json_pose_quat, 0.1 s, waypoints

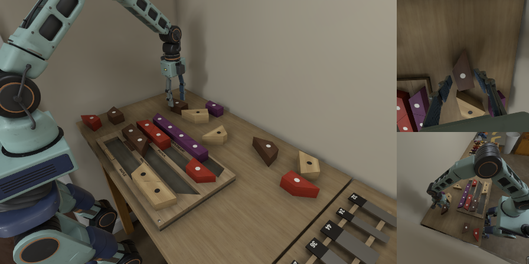R 582 117 60, 0 -1 -100, 98 22 0, 66. Base. Camera 75 -695 537, 50 65 -57, 78 -62 -3
{"arm": {"position": [0.582, 0.117, 0.060], "rotation": [0.006, 0.626, 0.780, -0.003], "gripper": 0.066}, "base": [0.000, 0.000, 0.000]}

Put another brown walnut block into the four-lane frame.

{"arm": {"position": [0.582, 0.118, 0.046], "rotation": [0.003, 0.629, 0.777, -0.001], "gripper": 0.040}, "base": [0.001, 0.000, 0.000]}
